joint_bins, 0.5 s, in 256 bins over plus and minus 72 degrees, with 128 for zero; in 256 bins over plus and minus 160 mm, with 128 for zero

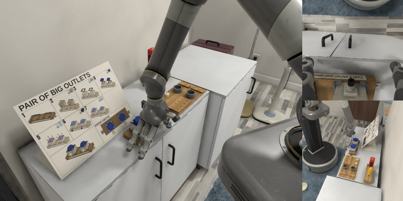R joints -11 49 12 114 -32 24 -82, 498 173 42, -1 -1 -100, -50 86 0, 152, tips 0 -93 176, 30 124 157, 0 90 179, -30 125 157. Torso joints 779. Base. Camera -88 411 674, 76 -29 -58, -36 -93 -1

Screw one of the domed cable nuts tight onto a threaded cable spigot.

136 118 128 132 136 134 134 201 128 141 128 128 128 128 128 112 128 128 128 128 128 128 128 128
